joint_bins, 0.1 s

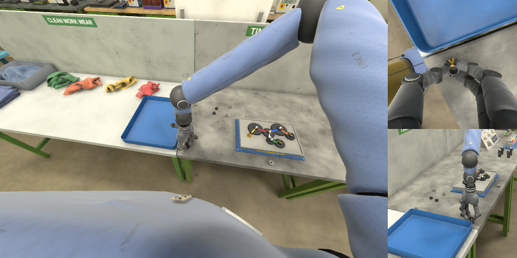R joints 104 -9 -119 116 -56 -1 -137, 463 204 24, 0 0 -100, 98 -21 0, 15, tips 0 -20 176, 15 19 177, -15 17 177. Torso joints 710. Base. Camera 125 25 707, 55 21 -81, 35 -93 0

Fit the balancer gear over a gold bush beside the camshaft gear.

129 131 128 129 128 128 129 0 128 128 128 128 128 128 128 128 128 128 128 128 128
